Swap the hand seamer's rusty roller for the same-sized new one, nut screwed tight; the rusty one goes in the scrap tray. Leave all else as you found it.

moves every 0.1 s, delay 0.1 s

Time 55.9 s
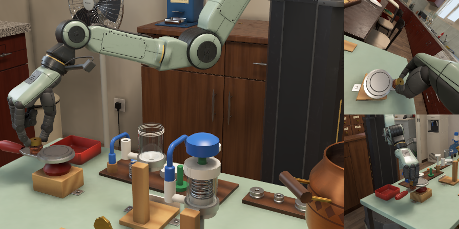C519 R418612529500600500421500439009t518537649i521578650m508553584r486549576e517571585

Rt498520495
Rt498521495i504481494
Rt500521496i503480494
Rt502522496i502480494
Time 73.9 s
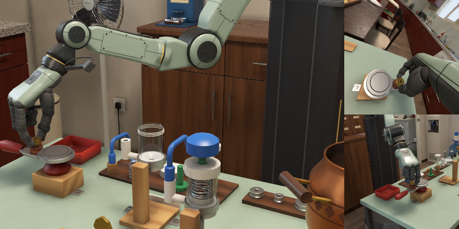C519 R418612529500600500421499439003t507541648i531573650m508553584r486549576e517571585

Rt497502500i502498500
Rt496499500i503502500
Rt496498500i504503500
Rt500496500i500505500
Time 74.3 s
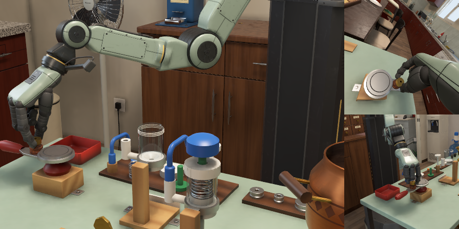C519 R418612529500600500421500439000t502543649i536571650m508553584r486549576e517571585

Rt508492500i494508500
Rt514491500i487508500
Rt516492500i486506500
Rt511499499i490500499
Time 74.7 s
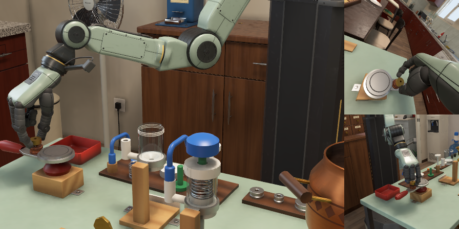C519 R418612529500600500421500439011t509536649i531580650m508553584r486549576e517571585

Rt506509498i496491498
Rt503517496i501483496
Rt502519496i502482496
Rt498518495i503482495
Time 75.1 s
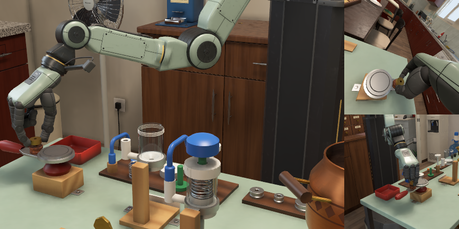C519 R418613529500600500421500439010t519537648i521578650m508553584r486549576e517571585

Rt497518495
Rt497519495i504482495
Rt499520495i505481494
Rt500521496
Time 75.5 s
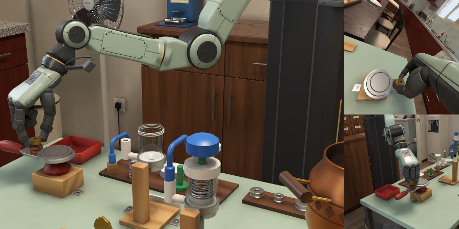C519 R418612529500600500421500439008t514537648i523577650m508553584r486549576e517571585

Rt501521496i503481495
Rt503521497i501481495
Rt504521497i500481495
Ri498482494
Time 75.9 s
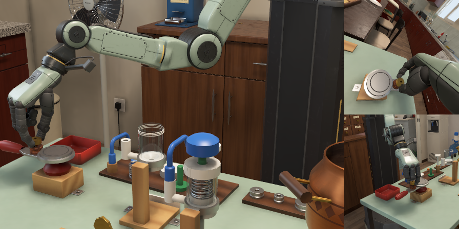C519 R418612529500600500421500439002t506542649i532573650m508553584r486549576e517571585

Rt506511499i499490497
Rt500502500i502498499
Rt496498500i504503500
Rt498496500i502505500
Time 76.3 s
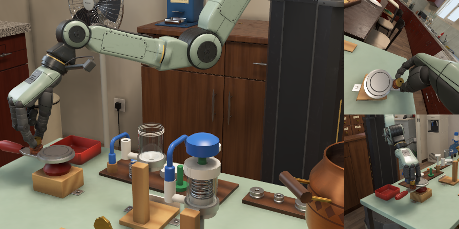C519 R418612529500600500421499439000t503544649i536570650m508553584r486549576e517571585

Rt504492499i495508500
Rt512491500i488509500
Rt516492500i485507500
Rt498501500i501499500
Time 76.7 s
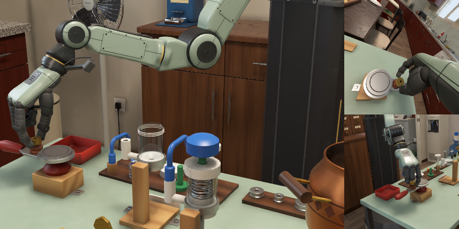C519 R418613529500600500421500439010t507537649i532579650m508553584r486549576e517571585

Rt502499500i498499500m500500503r500500502
Rt506497500i495500500m499499505r500499504
hold
Rt505505500i495500500
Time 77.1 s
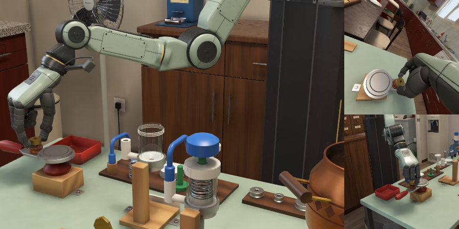C519 R418612529500600500421500439013t515534649i525580650m508553587r486549578e517571585

Rt501508500i498496500
Ri500494500
Rt500501499i500494500
Rt501508498i501495499
